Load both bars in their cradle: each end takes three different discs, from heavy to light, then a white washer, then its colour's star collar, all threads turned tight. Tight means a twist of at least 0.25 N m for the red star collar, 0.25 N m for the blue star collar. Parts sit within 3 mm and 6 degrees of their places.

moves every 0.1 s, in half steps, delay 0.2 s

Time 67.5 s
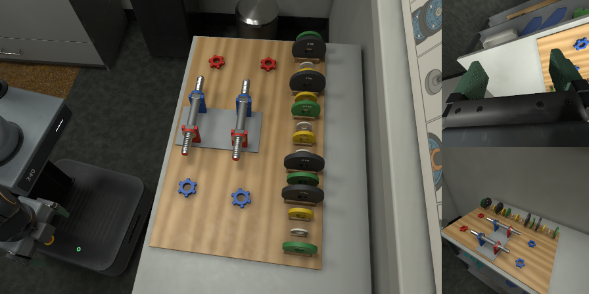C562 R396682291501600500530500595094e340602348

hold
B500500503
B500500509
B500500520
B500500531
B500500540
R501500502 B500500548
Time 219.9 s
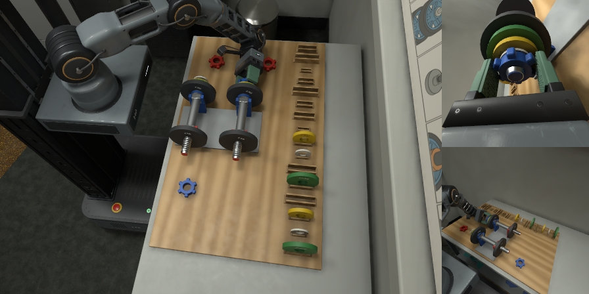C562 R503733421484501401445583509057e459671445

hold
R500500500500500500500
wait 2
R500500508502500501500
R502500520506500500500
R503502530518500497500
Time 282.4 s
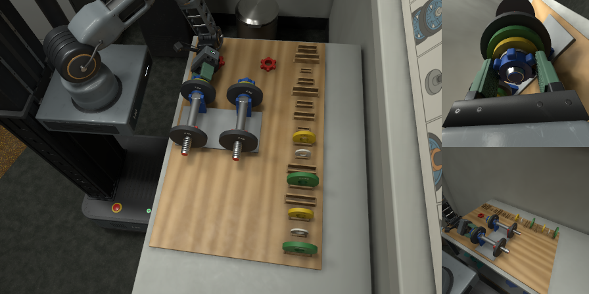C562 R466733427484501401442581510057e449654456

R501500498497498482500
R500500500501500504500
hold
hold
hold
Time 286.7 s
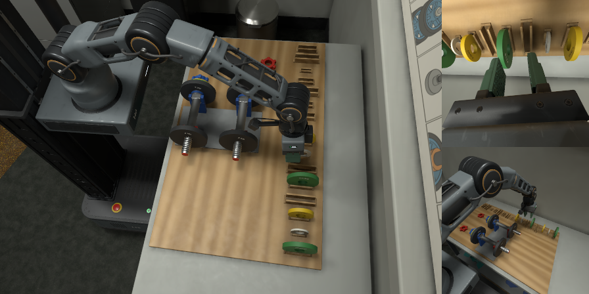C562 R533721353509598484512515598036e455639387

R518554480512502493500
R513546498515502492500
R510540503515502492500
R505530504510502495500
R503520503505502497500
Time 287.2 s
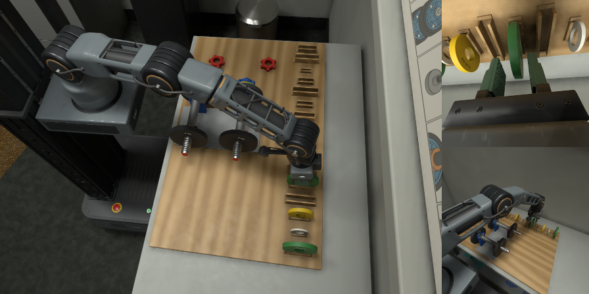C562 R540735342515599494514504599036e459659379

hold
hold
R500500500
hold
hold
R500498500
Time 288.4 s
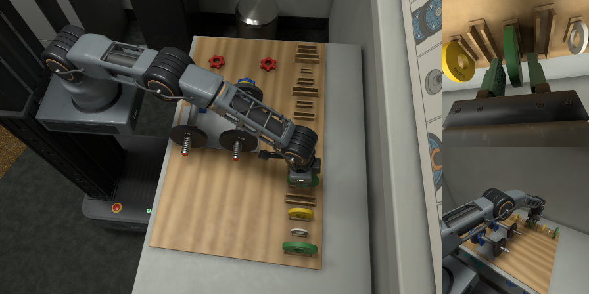C562 R541738342518598498515499599035e459662377

hold
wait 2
R500492500
R498482499501500502500
R498464499501500504500
R492454500500500506500
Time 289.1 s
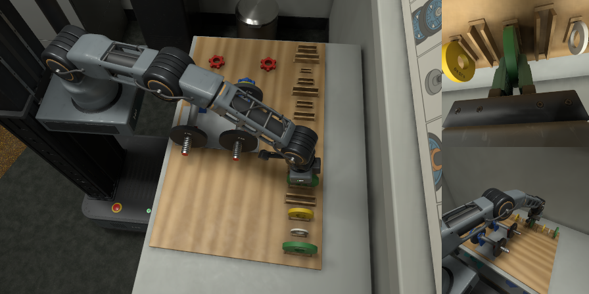C562 R541738342518598498515500599012e459661377

R472454504500500506500
R445462509502500507500
R414470514502500509500
R394480518502500513500
R383490521502500513500
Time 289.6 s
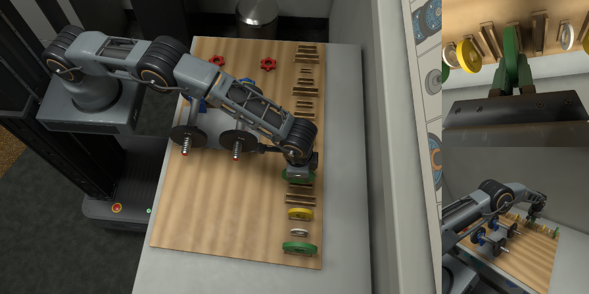C562 R535729343512599499515499599012e456651378

R385496522501500511500
R395500523502500509500
R410502521502500507500
R430502517
R445502515501500504500
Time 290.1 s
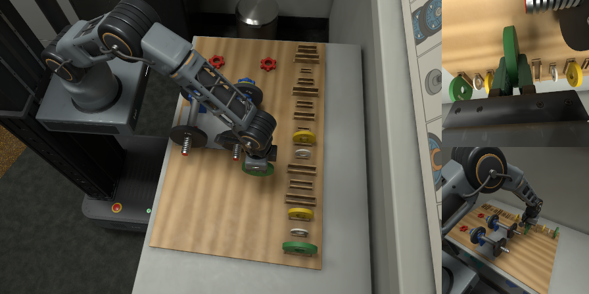C562 R507727348503600500515500599012e444628381

R462500514
R476500511
R488498507
hold
hold
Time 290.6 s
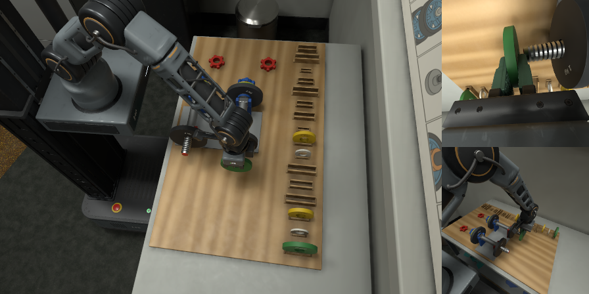C562 R494729352501600500515499599012e439621382

hold
R501496502
R502494507
R503494509
R501494511
R501496511
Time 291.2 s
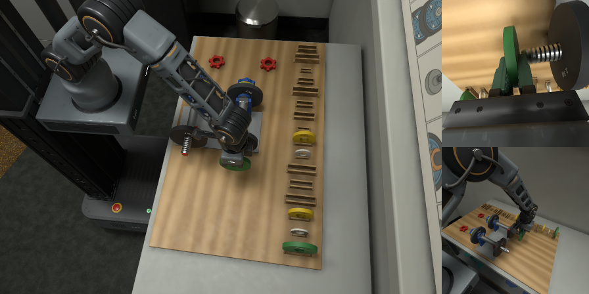C562 R494729353501600501515499599012e439621383

R501496511
R503496511
R502494513
R500494513
R501494511
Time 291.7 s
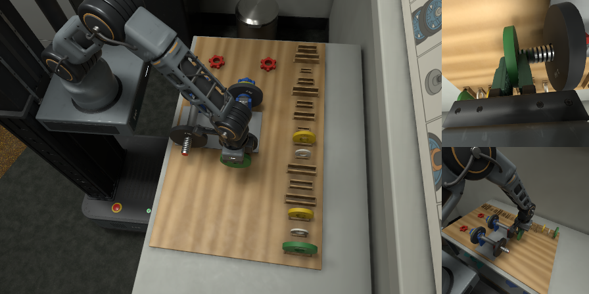C562 R494728356500600500515500599012e439620384

R500494513
R500494513
R501492511
R501492511
R502492513
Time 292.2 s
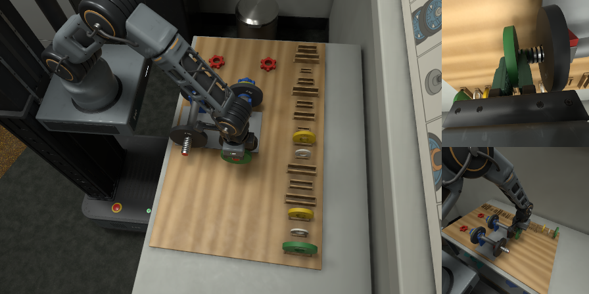C562 R495728359501600500515500599012e439620386

R502492513
R500492513
R500492513
R501496511500500500510
R500496506500500500506
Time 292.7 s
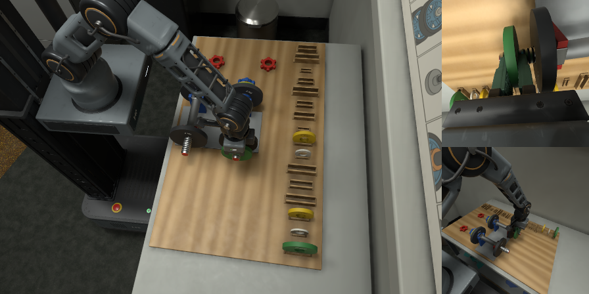C562 R495728362500600500515500599012e439619387

hold
hold
hold
hold
hold
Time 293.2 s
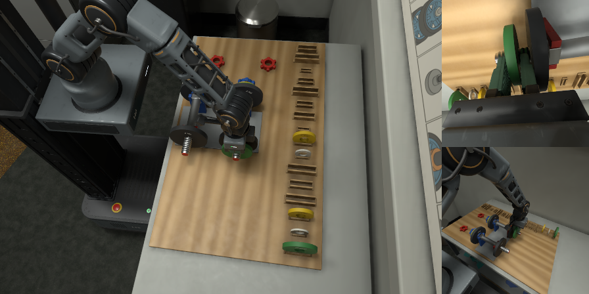C562 R496728363501600500515500599018e439619388

hold
R500492500
R500478500
R502454501
R506438502501500498516
R525438506
R550452509
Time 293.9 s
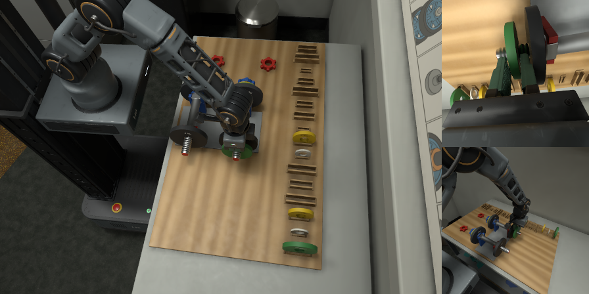C562 R496725363501600500515500599018e437617389

R583482517498500499500
R606508524
R618530531501500498500
R621542536501500496500
R616552537499500496500
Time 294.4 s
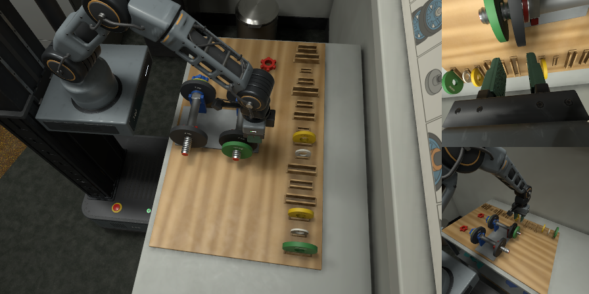C562 R511714367502600500515500599034e442621391

R610560537499500496500
R594566535500500494500
R573568528
R545564516499500496500
R521558506499500496500
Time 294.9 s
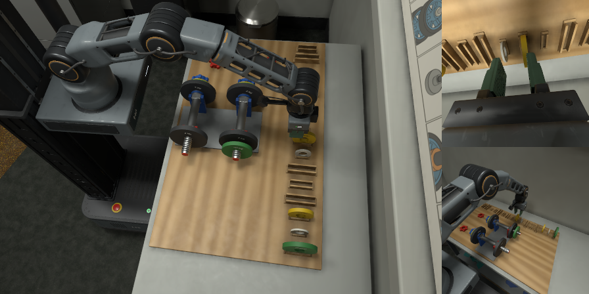C562 R540728376504600500515499599034e461648394

R506542500499500496500
R502526499
R502514499
hold
hold
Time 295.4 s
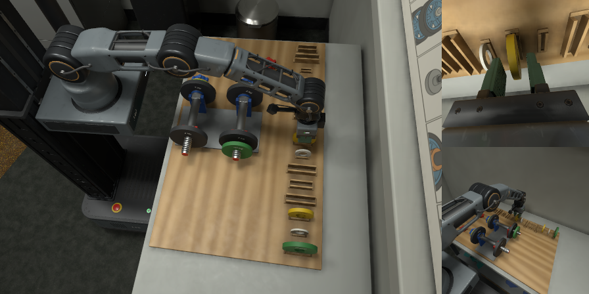C562 R546740378507600499515500599034e465662394

hold
R498500499
R498500499500500500466
hold
hold
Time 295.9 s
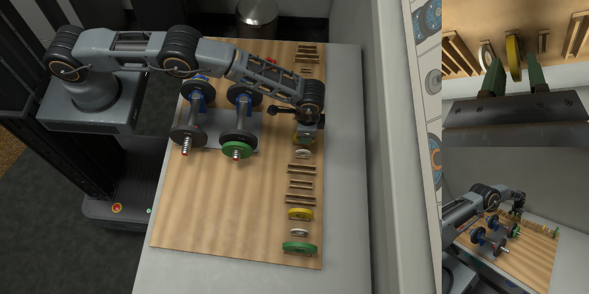C562 R546741378507600499515500599034e465662394

hold
hold
hold
R500498500
R500488500
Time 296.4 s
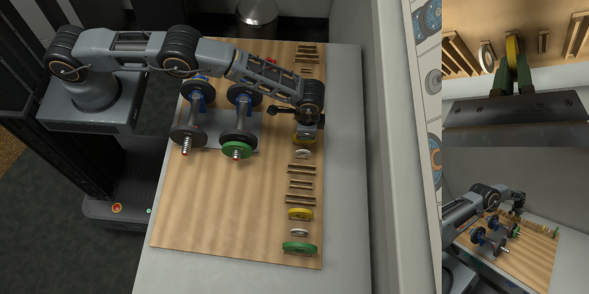C562 R546741378507600499515500599010e465662394

R498478499
R495462496
R487452488499500502500
R469444465
R448448445
R429458431
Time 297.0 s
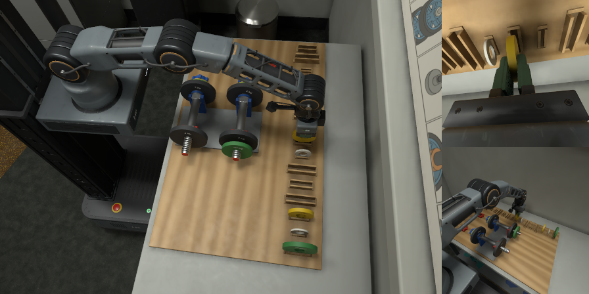C562 R545736378507600500515499599010e463656394

R416468426501500502500
R404482429
R397492433501500504500
R394504443
R397510452501500504500
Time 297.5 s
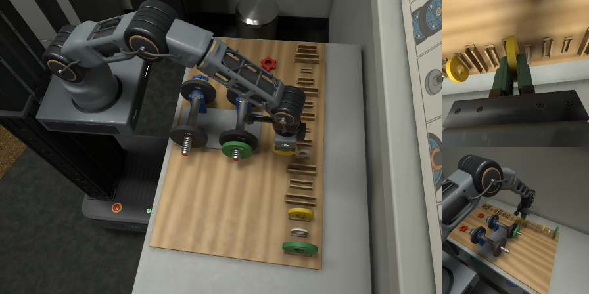C562 R526725360506600500515499599010e453636386

R405512469501500504500
R419512486500500506500
R436510504
R454506513
R470502516499500502500
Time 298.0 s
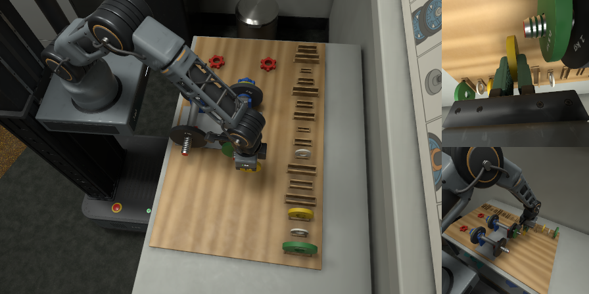C562 R501728350503600500515499599010e442625381

R483500514
R493500508
hold
hold
R499498502
